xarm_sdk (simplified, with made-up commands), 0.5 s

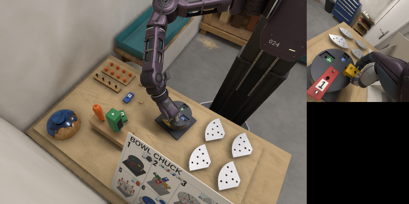R 471 -230 125, 0 1 -100, 20 98 1, 24, tips 13 20 104, 20 57 105, 5 56 105, -9 35 47, -18 35 43. Base. Camera 820 -94 854, -43 -27 -86, -56 83 2
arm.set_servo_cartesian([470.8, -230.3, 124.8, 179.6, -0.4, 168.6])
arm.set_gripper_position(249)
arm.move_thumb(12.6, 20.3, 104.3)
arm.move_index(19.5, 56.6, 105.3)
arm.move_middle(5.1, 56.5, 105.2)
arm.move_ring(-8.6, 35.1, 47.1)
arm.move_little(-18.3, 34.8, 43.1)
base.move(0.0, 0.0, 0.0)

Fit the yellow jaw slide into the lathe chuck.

arm.set_servo_cartesian([469.5, -228.4, 119.2, 179.8, -0.1, 169.6])
arm.set_gripper_position(91)
arm.move_thumb(13.8, 33.1, 101.2)
arm.move_index(18.8, 51.5, 103.6)
arm.move_middle(4.9, 50.2, 103.0)
arm.move_ring(-8.7, 34.8, 47.1)
arm.move_little(-17.8, 34.4, 43.3)
